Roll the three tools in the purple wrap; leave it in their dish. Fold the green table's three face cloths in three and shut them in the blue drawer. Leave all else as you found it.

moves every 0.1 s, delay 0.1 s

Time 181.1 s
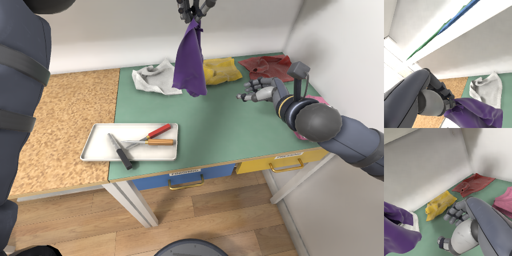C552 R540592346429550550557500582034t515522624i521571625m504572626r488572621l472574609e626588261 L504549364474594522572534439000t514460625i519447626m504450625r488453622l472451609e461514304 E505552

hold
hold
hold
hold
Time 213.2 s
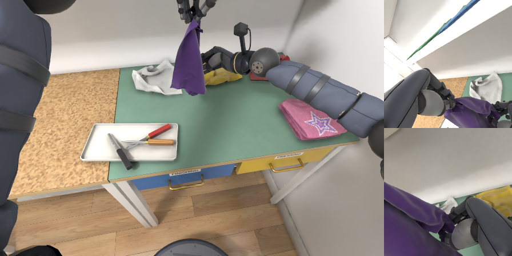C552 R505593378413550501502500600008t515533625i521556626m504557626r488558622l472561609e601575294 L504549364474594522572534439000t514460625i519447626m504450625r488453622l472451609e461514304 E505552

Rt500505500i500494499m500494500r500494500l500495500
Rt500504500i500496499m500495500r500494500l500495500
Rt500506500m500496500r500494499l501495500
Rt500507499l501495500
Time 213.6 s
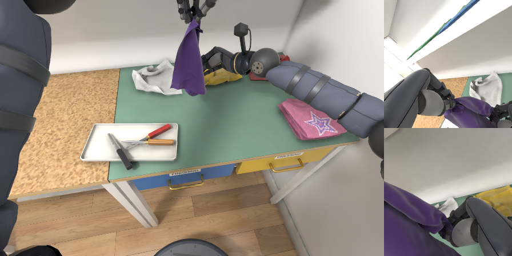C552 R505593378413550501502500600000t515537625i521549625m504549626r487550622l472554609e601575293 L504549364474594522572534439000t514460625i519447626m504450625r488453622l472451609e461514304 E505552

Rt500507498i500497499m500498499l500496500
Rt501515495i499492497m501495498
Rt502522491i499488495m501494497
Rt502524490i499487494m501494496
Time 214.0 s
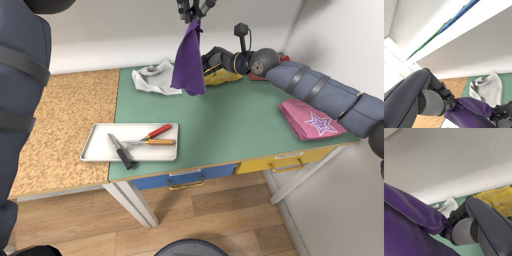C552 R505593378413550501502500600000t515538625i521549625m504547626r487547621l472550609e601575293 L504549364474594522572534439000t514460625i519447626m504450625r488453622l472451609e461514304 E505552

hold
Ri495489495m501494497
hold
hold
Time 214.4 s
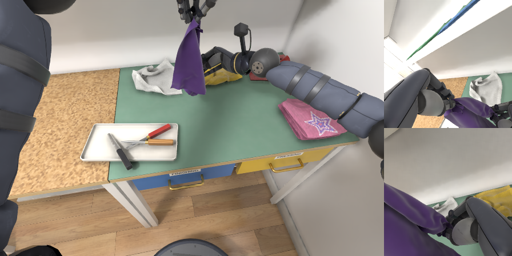C552 R505593378413550501502500600000t516540625i526548625m504547625r487547621l472549609e601575293 L504549364474594522572534439000t514460625i519447626m504450625r488453622l472451609e461514304 E505552

hold
hold
hold
hold
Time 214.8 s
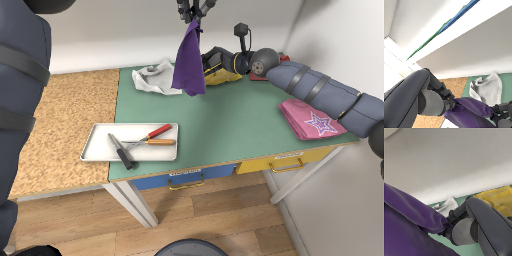C552 R505593378413550501502500600000t515540624i525548625m505548626r487547621l472549609e601575293 L504549364474594522572534439000t514460625i519447626m504450625r488453622l472451609e461514304 E505552

hold
hold
hold
hold
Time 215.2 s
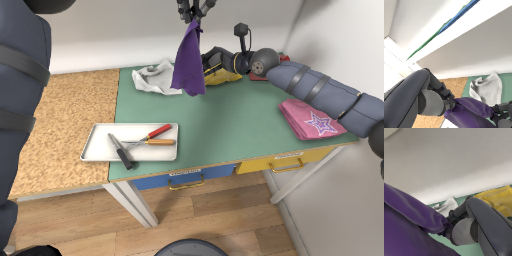C552 R505593378413550501502500600000t515540624i525548625m505548626r487547621l472549609e601575293 L504549364474594522572534439000t514460625i519447626m504450625r488453622l472451609e461514304 E505552

hold
hold
hold
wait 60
R509498501500500499500 L500501500500505500500
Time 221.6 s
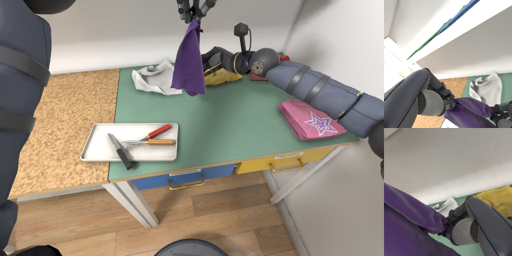C552 R505593378413550501502500600000t515540624i525548625m505548626r487547621l472549609e601575293 L504549364474594522572534439000t514460625i519447626m504450625r488453622l472451609e461514304 E505552

R518497501500500497500 L500502500500511500500e485492497
R522496501500500497500 L499502499500514500500
R521495500500500498500 L499502498500514500500
R521495501500500497500 L500502499500514500500
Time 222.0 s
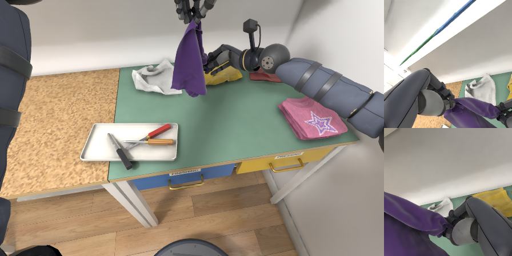C552 R514592378415553502502500600000t515540624i525548625m505548626r487547621l472549609e605573291 L504550364478594527559534427000t514460625i519447626m504450625r488453622l472451609e453511304 E505552

R520495501500500497500 L500503500500513500500
R520494500500500497500 L500503500500513500500
R519493499500500497500 L500503500500514499500e480498499
R518493499501500497500 L500503499500514499500
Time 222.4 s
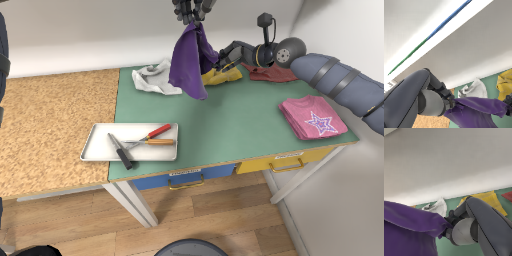C553 R522589378418557502502500600000t515540624i525548625m505548626r487547621l472549609e609571289 L504551364485594530543534416000t514460625i519447626m504450625r488453622l472451609e445511304 E505552

R517493499502500497500 L499503499500513499500e478505502
R518492499502500496500 L499503499500513498500
R518491499502500495500 L500504500500514498500
R518490498502500495500 L500504499500514498500
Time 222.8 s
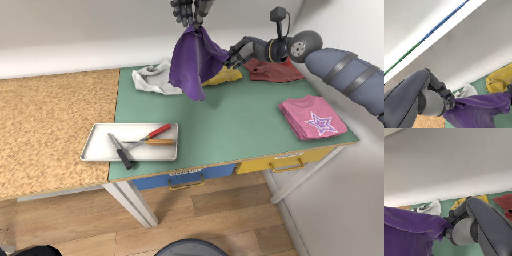C553 R529587378421561503502497600000t515540624i525548625m505548626r487547621l472549609e612569287 L504553364492594533528534410000t514460625i519447626m504450625r488453622l472451609e438512304 E505552

R517489497502500496500 L500503498500513497500
R517488498502500496500 L500504498500513497500
R515488497501500496500 L500504499501514498500
R514487497502500496500 L499504499501514498500
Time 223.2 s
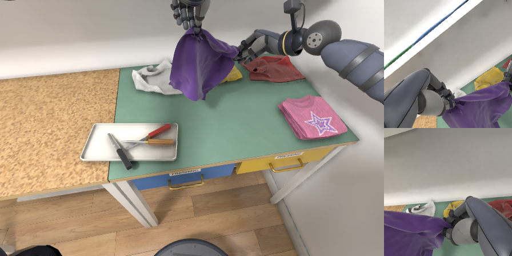C552 R538581377425566505502494600000t515540624i525548625m505548626r487547621l472549609e617565283 L505555364503594534508534406000t514460625i519447626m504450625r488453622l472451609e426516304 E505552

R514487496502500495500 L499504499500513498500
R513486495502500495500 L499505499499513497500
R512485495502501495500 L499506499499513497500
R510484495503501494500i495488495 L499506499499512496500e482508496
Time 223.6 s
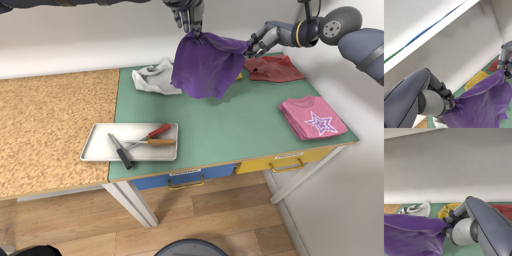C552 R544575376430571508502491600000t515541624i525548625m505548626r487547621l472549609e620561281 L505557363513594532490533406000t514460625i519447626m504450625r488453622l472451609e417521303 E505552

R510482494503501493500 L499506499498511496500e483509496
R509480493503500493500 L499506498498511496500e483512497
R509479492503500494500 L499506499498512496500
R508479492503501494500 L499507499497512496500
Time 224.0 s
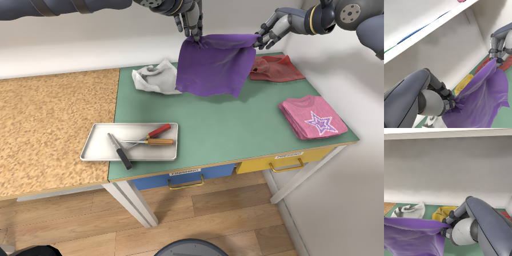C552 R549567373438577512502486599000t515540624i525548625m505548626r487547621l472549609e622556279 L505559362524594526476532408000t514460625i519448626m504449625r488453622l472451609e410526302 E505552

R506479492503501494500 L499507499498511496500
R504486495502500496500 L499504500499506497500
hold
L500500500
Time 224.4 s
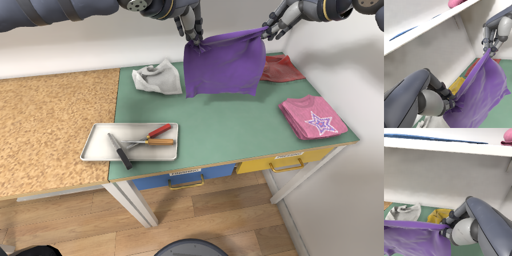C552 R551561371443581515501483598000t515540624i525548625m505548626r487547621l472549609e623553277 L505561362530593521468531411000t514460625i519447626m504449625r488453622l472451609e407529301 E505552

hold
hold
hold
hold
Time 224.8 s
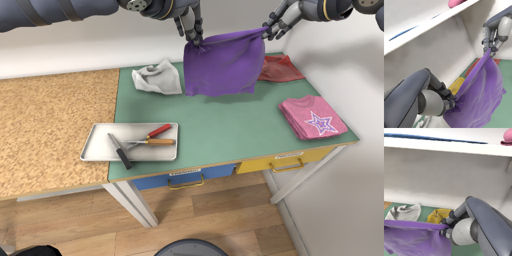C552 R550561371443581515501483598000t515540624i525548625m505548626r487547621l472549609e623553277 L505561362530593521468531410000t514460625i519447626m504449625r488453622l472451609e406529301 E505552

L499501500
hold
hold
hold
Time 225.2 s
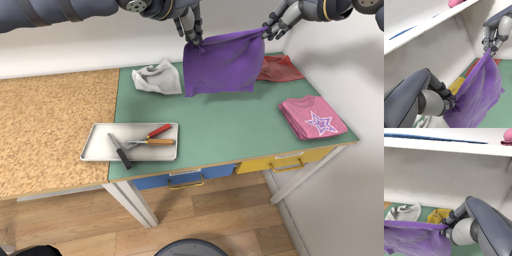C552 R550562371443581515501483598000t515540624i525548625m505548626r487547621l472549609e623553277 L505561362530593522468531410000t514460625i519447626m504449625r488453622l472451609e406529301 E505552

hold
hold
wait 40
R497503513 L496503513
R493506526 L493506527
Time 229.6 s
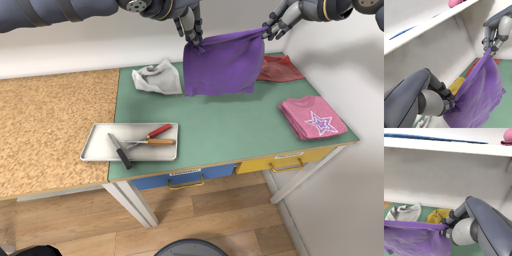C552 R550562373443581515501482598000t515540624i525548625m505548626r487547621l472549609e622553279 L504562364530593522468531411000t514460625i519447626m504449625r488453622l472451609e406530302 E505552

R491509530 L491510532
R492509528 L491511530e504505504
R495509522 L493510523
R496509517 L495509518
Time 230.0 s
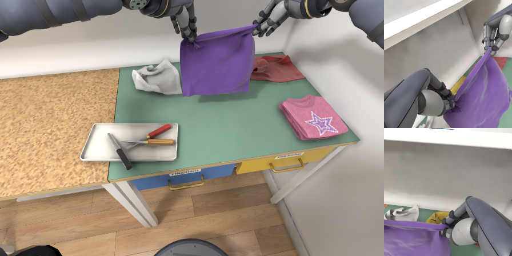C553 R547566384443581514501483599000t515540624i525548625m505548626r487547621l472549609e614555287 L501566376530593521468531410000t514460625i519447626m504449625r488453622l472451609e408533303 E505552

R497510512 L497511513
R498512508 L497512509500500500500
R500513504 L498513504
R500513500 L499513500
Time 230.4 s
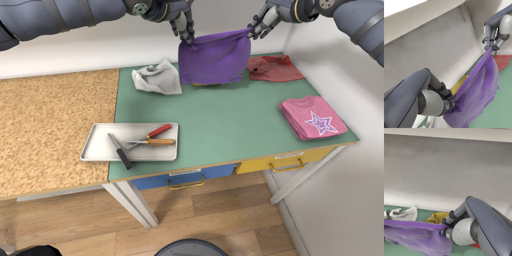C553 R546570388443581515501483599000t515540624i525548625m505548626r487547621l472549609e611556289 L500571381530593521468531410000t514460625i519447626m504449625r488453622l472451609e409536305 E505552

R501514499e503504497 L500514498
R501515499e503504497 L500515499
R500515499e503504497 L500517499
R501517499e502507498 L500517499
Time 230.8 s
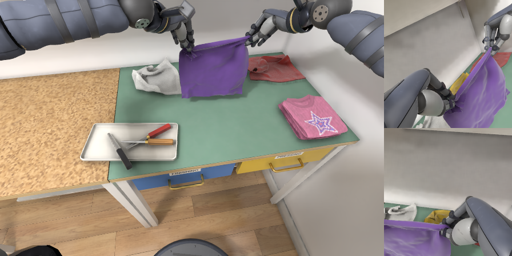C552 R546578388443581515501483598000t515540624i525548625m505548626r487547621l472549609e612559288 L500578380530593521468531410000t514460625i519447626m504449625r488453622l472451609e408540306 E505552

R501516498499500499500 L500516498
R501516497 L501515497499500501500
R501516496498501499500 L501516495498500502500
R502517494497501499500 L502517494
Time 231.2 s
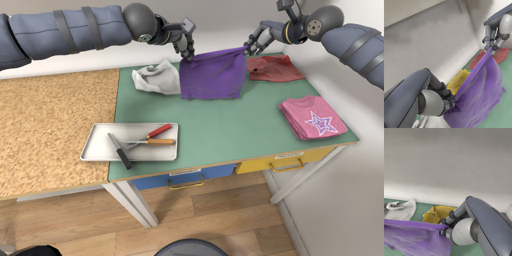C552 R546585387444582514502484599000t515540624i525548625m505548626r487547621l472549609e613562287 L500585379529594520468529410000t514460625i519447626m504449625r488453622l472451609e409543306 E505552

R502517491497500499500 L502517492498500501500e501503501
R503516490 L503517490498500501500
R504516489498500500500 L503517488498500502500
R504517487497500499500 L503517487
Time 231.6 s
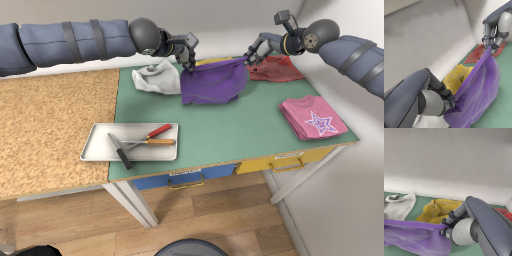C552 R547593383445583511502488599000t515540624i525548625m505548626r487547621l472549609e615564285 L501593375527595517467526409000t514460625i519447626m504449625r488453622l472451609e409545307 E505552

R503517487497500499500 L503517487498500501500
R503517487497500499500 L503517487498500501500
R503516486497500499500 L504516486498500502500
R505515486497500499500 L504515486498500502500
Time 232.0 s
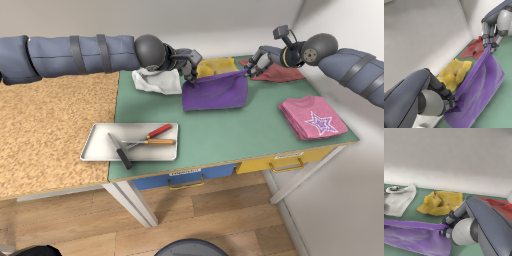C552 R548599378446584508502492600000t515540624i525548625m505548626r487547621l472549609e618566282 L503600370526595515467523409000t514460625i519447626m504449625r488453622l472451609e409548307 E505552

R504515487497500499500 L504515486498500502500
R503515487497500499500 L504515487498499502500e503504502
R504514487497500499500 L503515487497500502500e504501502
R504514486496500499500 L504515486497500502500
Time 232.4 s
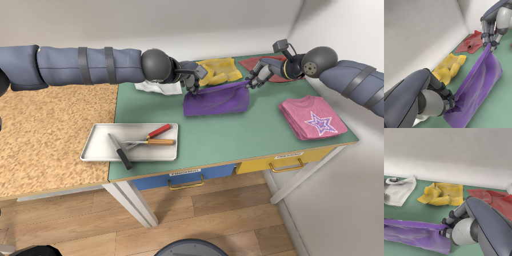C552 R550607371448585504502496600000t515540624i525548625m505548626r487547621l472549609e621568278 L505607363522597511466519408000t514460625i519447626m504449625r488453622l472451609e410551308 E505552

R504515485496500498500 L504514485497500502500
R504513486496499498500 L504513485497500502500
R504513485495499499500 L504514485497500502500
R504513485495500499500 L504513485497500502500
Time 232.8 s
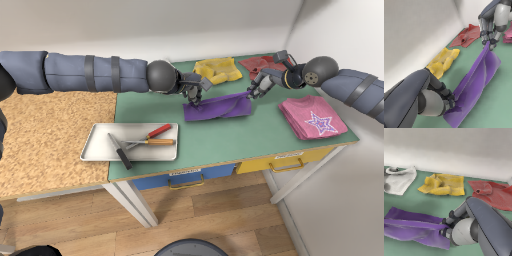C552 R552613365450586498501503600000t515540624i525548625m505548626r487547621l472549609e623568275 L506613357520598507466514407000t514460625i519447626m504449625r488453622l472451609e412553309 E505552

R504513485496500499500 L504513485496500502500
R504512484496500499500 L505512484496500502500
R504511484496500498500 L504511484497500502500
R504510485496500498500 L504510484497500502500e506500503
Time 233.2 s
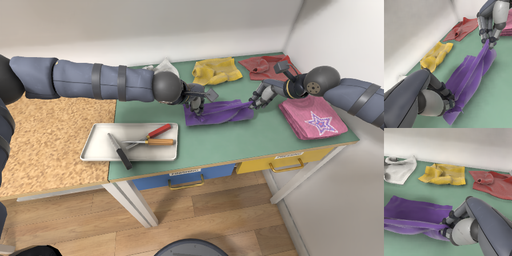C552 R554618358451587493502508600000t515540624i525548625m505548626r487547621l472549609e625569273 L508618350517598502466508406000t514460625i519447626m504449625r488453622l472451609e413554310 E505552

R504509485496500499500 L504509484497500502500
R504508485495500499500 L504508485497500503500
R504507486495499499500 L504508486496500503500
R504506486496499499500 L504507486496500503500
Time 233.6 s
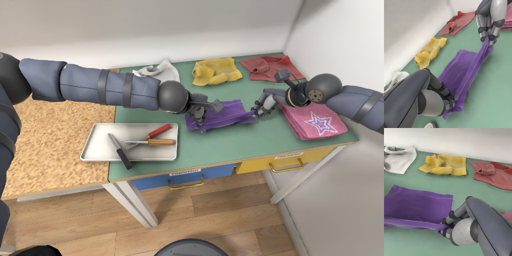C552 R556623351453587487501516599000t515540624i525549625m505548626r487547621l472549609e627569269 L510623343513599497466502406000t514460625i519447626m504449625r488453622l472451609e417555311 E505552

R504506486496500499500 L504506486496500502500
R504505486495500499500 L504506486496500503500
R504505486495499498500 L504505486496500503500
R504505486495499498500 L504505486496500503500
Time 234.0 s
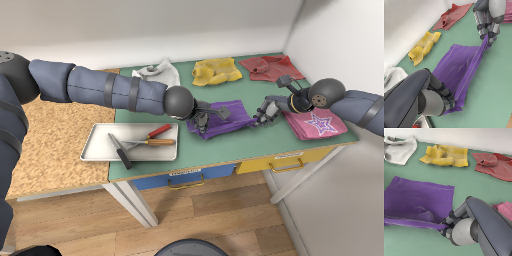C552 R558625345455587481501522598000t515540624i525549625m505548626r487547621l472549609e629569267 L512625337509599491466495406000t514460625i519447626m504449625r488453622l472451609e420556312 E505552

R504504486495500499500 L504504486497500503500
R503504486496500499500 L503504486497500503500e509496503
R504503487496500499500e503495496 L504503486496501503500
R504502488496500499500 L504502488496501503500
